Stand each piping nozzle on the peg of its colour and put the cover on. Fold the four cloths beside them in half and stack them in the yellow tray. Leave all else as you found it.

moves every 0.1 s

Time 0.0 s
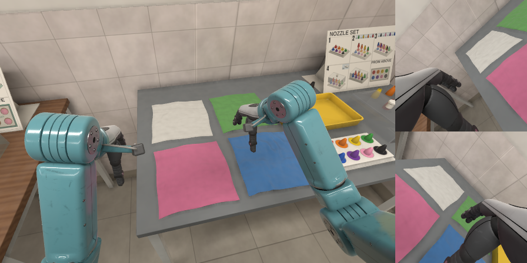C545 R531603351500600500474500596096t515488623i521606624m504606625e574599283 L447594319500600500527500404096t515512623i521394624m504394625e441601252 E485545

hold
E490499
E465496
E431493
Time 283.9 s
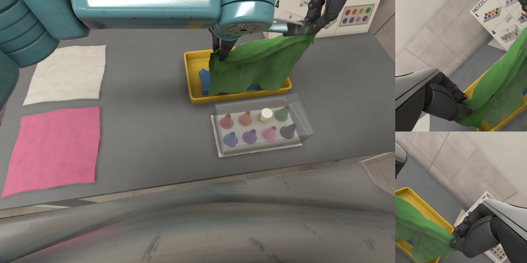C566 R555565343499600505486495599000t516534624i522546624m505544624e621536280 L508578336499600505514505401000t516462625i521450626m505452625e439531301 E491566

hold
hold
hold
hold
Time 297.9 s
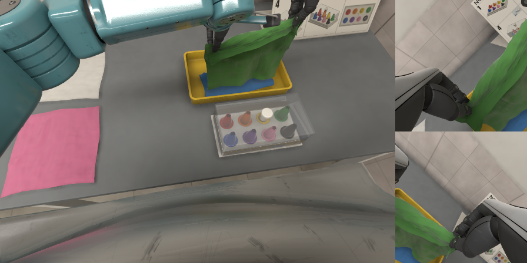C566 R552570356499600505486495599000t516534624i522546624m505544624e614540289 L506585351499600505514505401000t516462625i521450626m505452625e440541300 E491566

R489478490 L495475489e491477503
R481485491 L487480490e484481502
R475492493 L479486490e476490500
R472497494 L474493492e473497499
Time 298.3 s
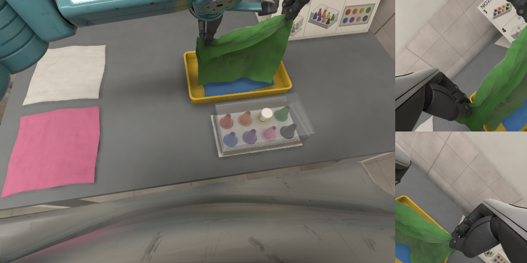C566 R543564353499600505486495599000t516534624i522546624m505544624e611539294 L499577346499600506514506401000t516462625i521450626m505452625e433534301 E491566

R471499494 L472498494e472500498
R471501494e482500517 L471500495e471501497
R472501494 L471500494e471501495
R472500494 L471501494e472501494
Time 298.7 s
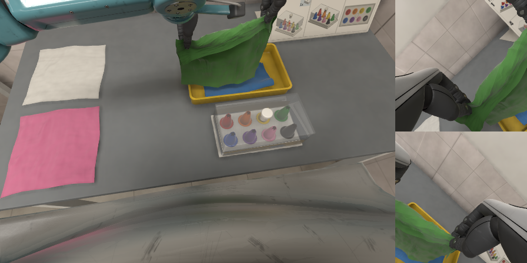C566 R531564350500600505486495599000t516534624i522546624m505544624e603539301 L487577344499600506514506401000t516462625i521450626m505452625e420534299 E491566

R472500494 L471501494e472501493
R472500495 L471501494e473501492
R472501495 L471500494e472500490
R471501494 L471500494
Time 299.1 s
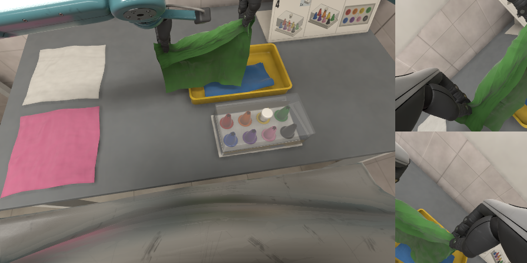C566 R520564348500600505486495599000t516534624i522546624m505544624e593540308 L476577341499600506514506401000t516462625i521450626m505452625e408535295 E491566

R471500494 L471501494
R472500494 L471501495
R472500495 L471500495
R472500494 L471500494
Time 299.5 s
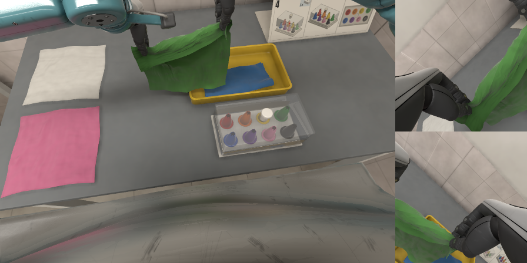C566 R508564345500600505486495599000t516534624i522546624m505544624e582540313 L463577339499600506514506401000t516462625i521450626m505452625e397536290 E491566

R472500494 L471501494499500500500
R472501494 L471501494
R472502493e476492507 L471501493
R474503489e479486506 L473502490
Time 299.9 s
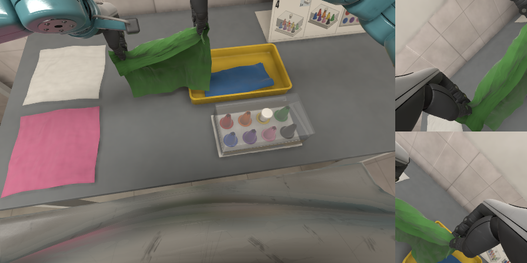C566 R495565342500600505486495599000t516534624i522546624m505544624e570539317 L449578336499600505514505401000t516462625i521450626m505452625e386536282 E491566

R476504486e481485505 L474504487
R479506483e483488504 L477507483
R481508481e484488503 L480509480
R483509479e483488502 L482509479
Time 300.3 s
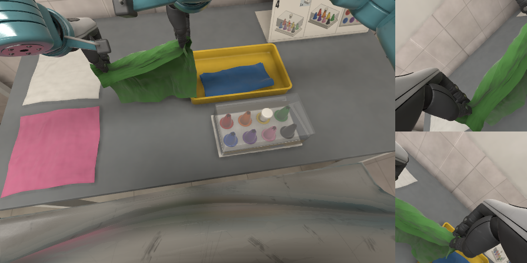C566 R486568334500600505486495599000t516534624i522546624m505544624e562534319 L440581328499600505514505401000t516462625i521450626m505452625e377537272 E491566

R484509479e484488502 L483509478
R485508480e483489501 L485509480
R487508483e486494501 L487508483
R491506487e488496500 L490506487
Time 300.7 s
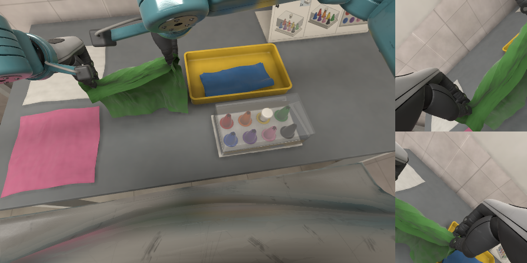C566 R480571327499600505486495599000t516534624i522546624m505544624e555529319 L434584320499600505514505401000t516462625i521450626m505452625e371538263 E491566

R494504491e492495500 L493504491
R497501496 L497502495
hold
hold
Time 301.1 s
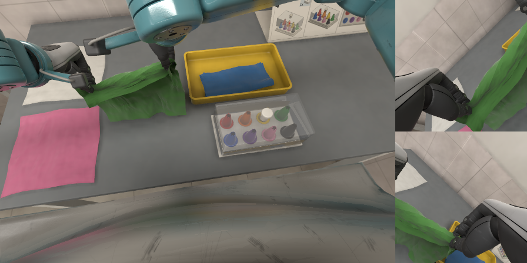C566 R479572325499600505486495599000t516534624i522546624m505544624e553528319 L433585318499600505514505401000t516462625i521450626m505452625e369538260 E491566

hold
R500500500
hold
hold
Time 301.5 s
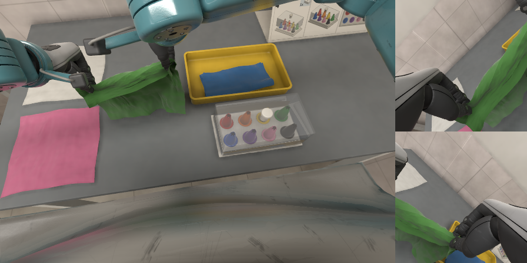C566 R479572325499600505486495599000t516534624i522546624m505544624e553528319 L433585318499600505514505401000t516462625i521450626m505452625e369538260 E491566

R500505501 L500504501
R500510502 L499508502
R499514505 L499512504
R499515509 L499513506
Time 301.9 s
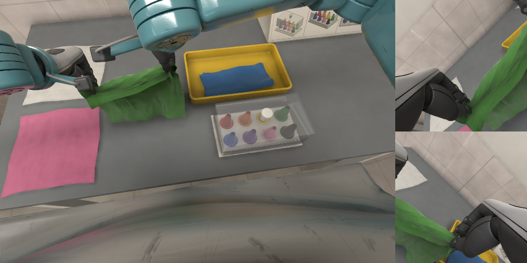C566 R478576326499600505486495599000t516534624i522546624m505544624e553530319 L432588319499600505514505401000t516462625i521450626m505452625e370540260 E491566

R498513513 L499512508
R498510517 L498510511
R498508518 L498508513
R498507519 L498507514
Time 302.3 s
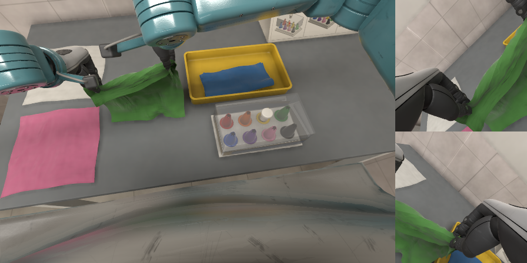C566 R477580332500600505486495599000t516534624i522546624m505544624e554533319 L432592323499600504514504401000t516462625i521450626m505452625e371542262 E491566

R498508518 L498506515
R498510517e500502500 L498506515501500500500
R497511516501500501500 L498506515
R497511516 L498507514
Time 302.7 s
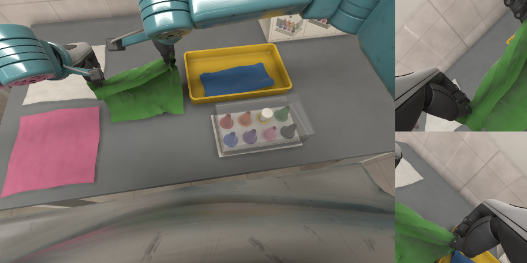C566 R476585341499600505486495599000t516534624i522546624m505544624e554534319 L431595331499600505514505401000t516462625i521450626m505452625e372543264 E491566

R498513515501500500500 L498508513
R498513515 L498510512
R498514514501500500500 L498511512501500500500
R498514514 L499510512
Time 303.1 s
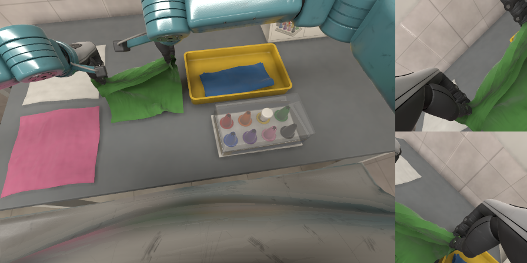C566 R475591347500600506486494599000t516534624i522546624m505544624e553537319 L430600336499600506514506401000t516462625i521450626m505452625e374545266 E491566

R498513515501500501500 L499510511
R498513515501500501500 L498511511501500500500
R498514515 L498511512
R498514514501500500500 L498510512
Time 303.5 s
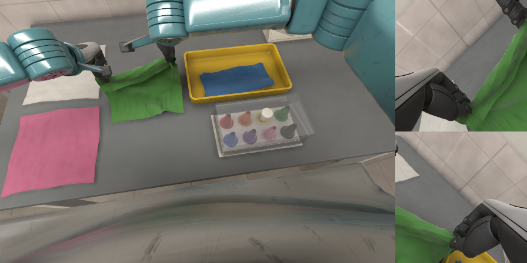C566 R474597354499600507486493599000t516534624i522546624m505544624e552541318 L430604341499600506514506401000t516462625i521450626m505452625e376548268 E491566

R498513514e495504499 L498510512
R498513514502500500500e495503499 L498511511501500500500
R498513515 L499511511
R498514514501500501500 L499511512
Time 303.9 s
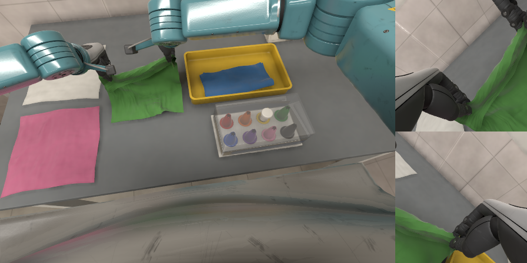C566 R474602360499600509486491599000t516534624i522546624m505544624e549543318 L429609346499600507514507401000t516462625i521450626m505452625e378550270 E491566

R498514515501500501500 L498510512501500500500
R498514515 L498510512e506503506
R498513514502500500500 L498511511501500501500e506502506
R498514514 L498511511e506503506
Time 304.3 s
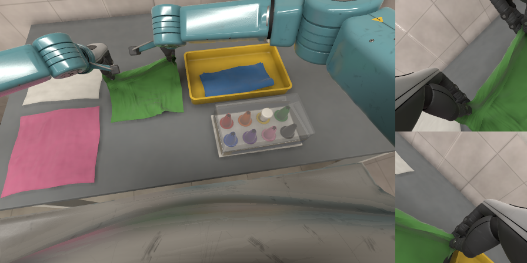C566 R473609366499599510486490598000t516534624i522546624m505544624e547546317 L428614351499600508514508401000t516462625i521450626m505452625e380551272 E491566

R498514514 L498511512502500500500
R498513514501500500500 L498511512
R498513514502500501500 L499510511
R497514514502500501500 L499510511501500500500
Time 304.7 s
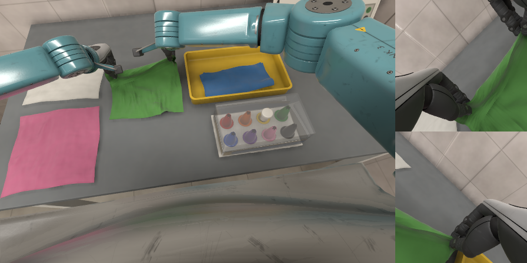C566 R472614372498599512486488598000t516534624i522546624m505544624e543550315 L427618356499600509514510401000t516462625i521450626m505452625e383554274 E491566

R497514515502500500500 L499510512
R497514514503500500500 L498511512501500500500
R497513514 L498511512
R497513513502500501500 L499511511501500500500
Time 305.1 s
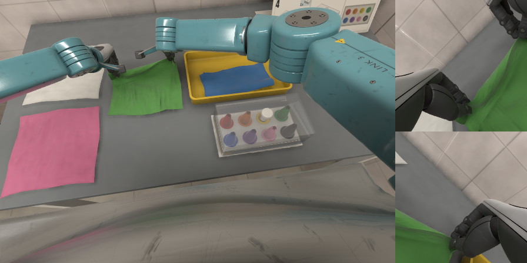C566 R470620379498599515486485598000t516534624i522546624m505544624e537554313 L426623361499599510514510401000t516462625i521450626m505452625e386556276 E491566

R498512513503500501500 L498509510
R498511511 L498508509501500501500
R498508508e488510492 L499506507
R499505506501500500500 L500504505501500500500
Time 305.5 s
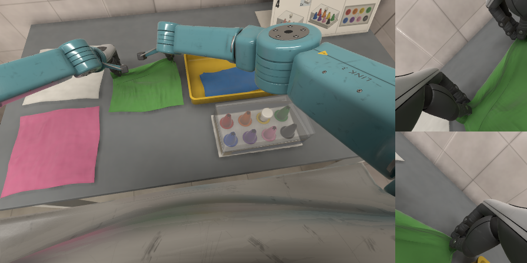C566 R470624383497599517486483598000t516534624i522546624m505544624e531557310 L426626365498599511513512402000t516462625i521450626m505452625e389558278 E491566

R500504503
hold
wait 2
R500499500t502527489i497485492m500496496 L500499500t503470486i498519491m500507495
R500497500t500508497i499504500m499512501 L500498500t501491495i500498500m499491500
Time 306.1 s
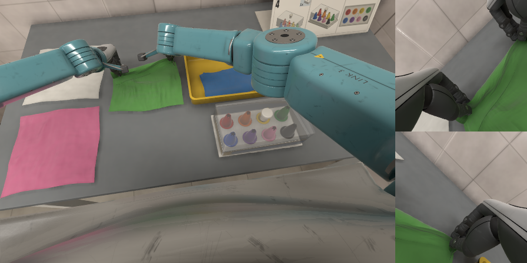C566 R470625383498598518486482597000t516534624i522546624m504544624e530558309 L426626365498599512514512402000t516462625i521450626m505452625e390558278 E491566

R500496500t499486501i501528503m500527503 L500496500t500517499i500477501m499477501
R500495500t499477501i501532501m500530502 L500495500t499527500i500471500m499473501
R500495500t499475501i499526500m501527500 L500495500t499530501i500473499m499479500
R500495500t500486500i499514498m500515499 L500496500t499516500m500485499
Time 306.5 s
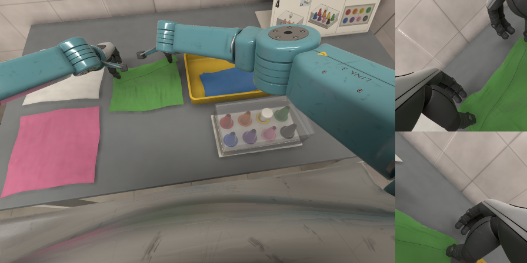C566 R469623383498598518486482597036t515521625i522572627m504571626e531558310 L426625365498599512514512402035t515478625i521427627m504429626e389557278 E491566

Ri499506499 L500497500i500495499
R500498500t500499500m500502500 L500497500
hold
Lt500499500
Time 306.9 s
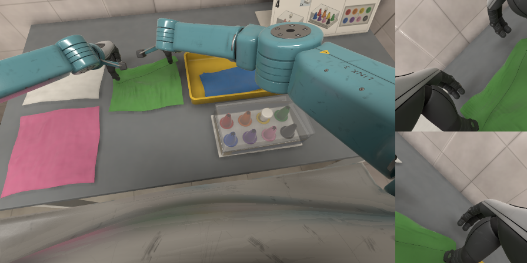C566 R470622383498598518486482597055t515512624i521581625m504581625e532557310 L426623365498599512514512402055t515489624i521419625m504418625e389557278 E491566

hold
hold
R500494499 L500496500
R500488497499500500500 L500491499499500500500
R501484492498500500500 L500485497e495489501
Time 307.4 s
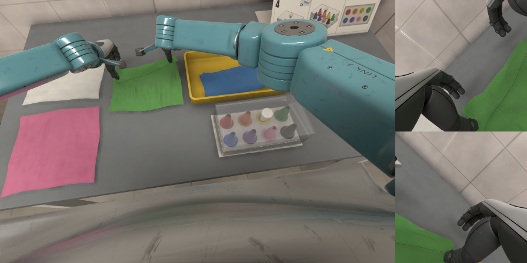C566 R470620383498598517486483597054t515512624i521581625m504581625e533556311 L426621365498599512514512402054t515488624i521419625m504418625e388556278 E491566

R502484486497500500500 L501483494498500500500
R504489480496500499500 L501486489498500500500
R504497476496500499500 L502492483498500499500
R504501474496500500500 L503497481498501499500
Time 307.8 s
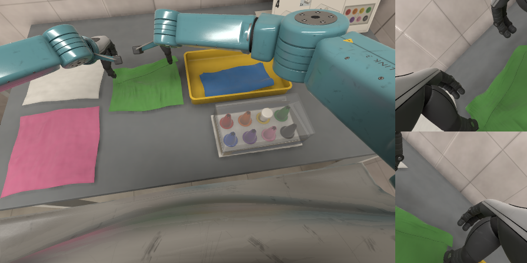C566 R471615375498599513486487598054t515512624i521581625m504581625e540554314 L427616360499600509514509401054t515488624i521419625m504418625e385552276 E491566

R504502474497500500500 L502501480497501500500
R504503475497500499500 L502503480497501500500
R504503475497500499500e510500501 L502503480
R504502474496500499500e510499501 L502502480498501500500
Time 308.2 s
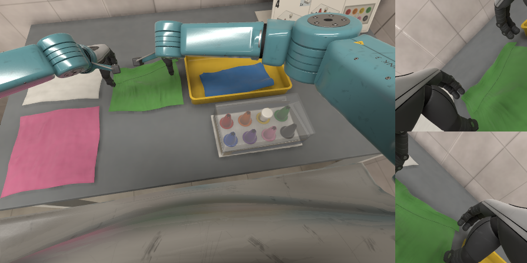C566 R473616364499600508486491599054t515512624i521581625m504581625e546555314 L427616352499600506512506401054t515488624i521419625m504418625e381552273 E491566

R504502474496500500500e509501501 L503503480497501500500
R504504475496500500500 L503505481497501499500
R504505476497500499500 L502508482497501499500
R503509477497500499500 L501511485
